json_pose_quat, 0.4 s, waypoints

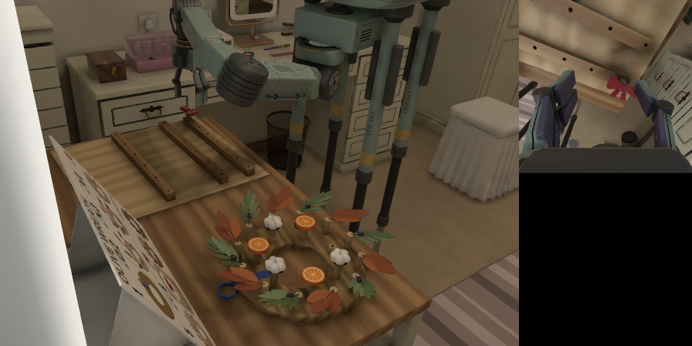R 449 -289 123, 0 1 -100, 17 -99 -1, 76. Base. Camera 1293 723 672, -65 -55 -52, -67 74 5
{"arm": {"position": [0.449, -0.289, 0.123], "rotation": [0.006, -0.996, -0.084, -0.002], "gripper": 0.076}, "base": [0.000, 0.000, 0.000]}

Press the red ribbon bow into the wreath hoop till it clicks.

{"arm": {"position": [0.418, -0.326, 0.109], "rotation": [-0.001, -0.994, 0.108, -0.001]}}
